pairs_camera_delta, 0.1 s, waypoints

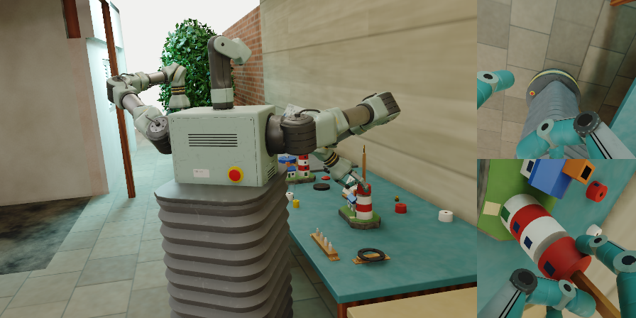R 467 114 1513, 71 68 17, 70 -68 -20, 47, tips 0 27 108, 32 12 150, -30 14 149. L -249 -134 1727, 7 97 23, 61 -22 76, 76, tips 0 -26 104, 49 -28 147, -49 -28 146. Base. Camera 643, -7 -97 -23

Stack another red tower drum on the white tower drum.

R: position x=+1 y=+9 z=+2 rotation rx=+0.1 ry=-0.1 rz=+0.1 grip=-15 thumb thumb_x=+0 thumb_y=+0 thumb_z=+0 index index_x=-13 index_y=-2 index_z=-3 middle middle_x=+12 middle_y=-3 middle_z=-3 | L: position x=+0 y=+0 z=+0 grip=+1 thumb thumb_x=+0 thumb_y=+0 thumb_z=+1 index index_x=+0 index_y=+0 index_z=+0 middle middle_x=+0 middle_y=+0 middle_z=+0 | base forward=+0 left=+0 turn_left=+0.0
